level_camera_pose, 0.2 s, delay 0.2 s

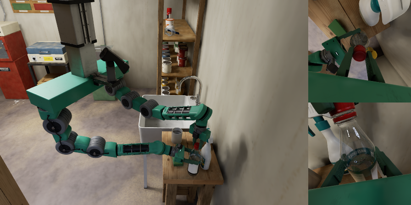R 272 924 833, 97 17 -17, -17 0 -98, 73. L 260 830 836, 0 100 0, 68 0 -73, 33. Base. Camera 1059, 0 53 85, 100 -1 0
R568731458597517483483500402073 L565707459500600500568500427033 B500500500

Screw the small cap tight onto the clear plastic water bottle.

R568731458597517483483500402058 L565708459499600500488500401020
